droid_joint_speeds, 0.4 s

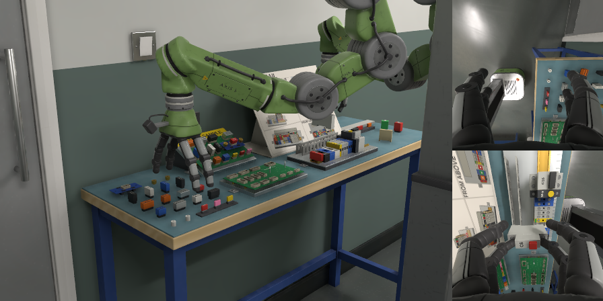R joints 7 -26 70 72 112 158 -75, 439 -241 174, 0 1 -100, -100 1 0, 62, tips 18 -39 147, 18 38 147, -18 28 148, -18 -28 147. L joints 58 -23 71 66 119 150 -122, 279 518 163, 0 0 -100, 100 -4 0, 126, tips 18 74 147, 18 -74 147, -18 -74 147, -18 74 147. Torso joints 831. Base. Camera -567 1185 545, 69 -66 -29, -69 -72 -1

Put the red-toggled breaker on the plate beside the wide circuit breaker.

[0.66, -0.14, 0.15, -0.06, 0.12, -0.14, -0.53, 0.51, 0.000, 0.000, 0.000, 0.000, 0.000, 0.000, 0.000, 0.000, 0.000, 0.000, 0.000, 0.000, 0.00, 0.00, 0.00, 0.00, 0.00, 0.00, 0.00, 0.00, 0.000, 0.000, 0.000, 0.000, 0.000, 0.000, 0.000, 0.000, 0.000, 0.000, 0.000, 0.000, 0.000, 0.000, 0.000, 0.000]
